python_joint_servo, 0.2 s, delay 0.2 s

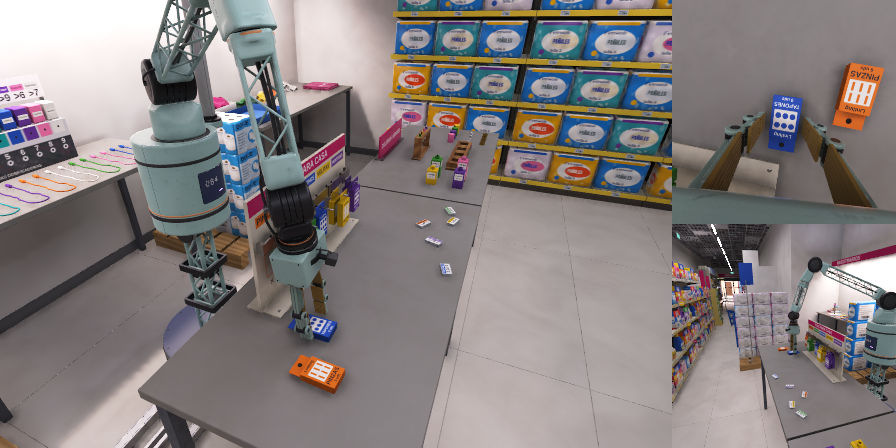R joints 30 59 102 21 20 -51, 717 -353 891, 6 11 -99, 2 -99 -10, 74. Torso joints 340. Base. Camera 1068 -979 1574, -36 79 -50, 91 41 -1
arm.servo_j([0.528, 1.038, 1.786, 0.368, 0.342, -0.895])
arm.gripper.move(0.074)
torso.move(0.340)
base.move(0.000, 0.000, 0.000)

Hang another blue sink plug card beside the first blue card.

arm.servo_j([0.528, 1.049, 1.787, 0.385, 0.323, -0.911])
